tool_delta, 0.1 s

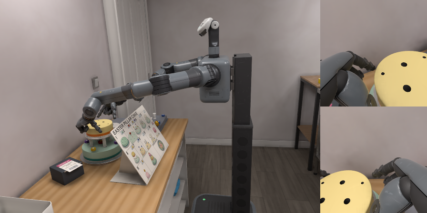R -361 461 1405, -26 77 -59, -89 4 46, 70, tips 17 -13 122, 29 104 124, 6 43 74, -13 40 65. L -424 485 1252, 14 89 43, 96 -2 -28, 70, tips 16 12 122, 29 -104 124, 6 -44 71, -13 -42 63. Base. Camera 671, -2 29 96, 100 8 0

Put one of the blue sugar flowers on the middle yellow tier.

R491498466500498498499t500501500i501501500m500500501r500500501 L500500499500500500501t500500500i500499500m500501503r500501503 B500500500
